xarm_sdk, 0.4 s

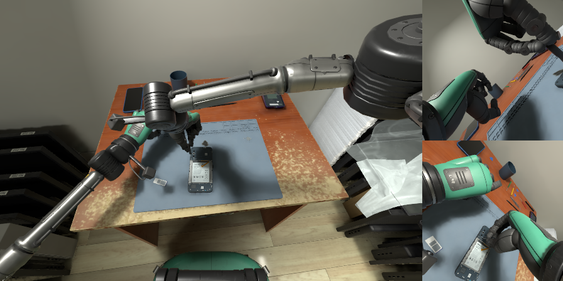R 442 70 846, -16 -19 -97, 98 4 -17, 0, tips 15 36 125, 21 47 122, 4 51 123, -9 33 67, -19 34 62. L 555 162 822, 74 -24 -63, -53 37 -76, 11, tips 17 -29 106, 18 -65 108, 7 -44 74, -10 -40 66, -21 -39 60. Base. Head 0 44. Camera 148 0 1257, 60 0 -80, 0 -100 0
right.set_servo_cartesian([441.9, 70.2, 846.0, -169.9, 10.3, 94.4])
right.set_gripper_position(0)
right.move_thumb(15.3, 36.1, 124.8)
right.move_index(21.0, 47.3, 122.1)
right.move_middle(4.2, 51.5, 122.7)
right.move_ring(-8.7, 32.8, 67.2)
right.move_little(-19.5, 33.8, 62.2)
left.set_servo_cartesian([554.9, 162.3, 822.1, -129.8, 8.2, -114.9])
left.set_gripper_position(94)
left.move_thumb(17.4, -28.6, 106.3)
left.move_index(17.8, -64.8, 107.8)
left.move_middle(6.5, -43.6, 74.0)
left.move_ring(-9.6, -40.0, 65.9)
left.move_little(-20.9, -39.2, 59.7)
base.move(0.0, 0.0, 0.0)
head.move(0.1, 43.9)

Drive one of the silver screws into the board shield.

right.set_servo_cartesian([444.0, 69.2, 845.0, -169.9, 10.2, 79.8])
right.move_thumb(14.8, 41.0, 123.5)
right.move_index(20.8, 45.9, 120.9)
right.move_middle(4.4, 50.0, 122.5)
right.move_ring(-8.8, 32.0, 67.8)
right.move_little(-19.0, 33.4, 62.5)
left.set_servo_cartesian([555.0, 162.4, 822.1, -129.7, 8.2, -114.9])
left.set_gripper_position(99)
left.move_thumb(17.3, -28.0, 106.5)
left.move_index(18.0, -64.7, 107.8)
left.move_middle(6.5, -43.7, 74.2)
left.move_ring(-9.6, -40.0, 65.8)
left.move_little(-20.6, -39.3, 59.8)
base.move(0.0, 0.1, 0.0)
head.move(0.2, 43.9)
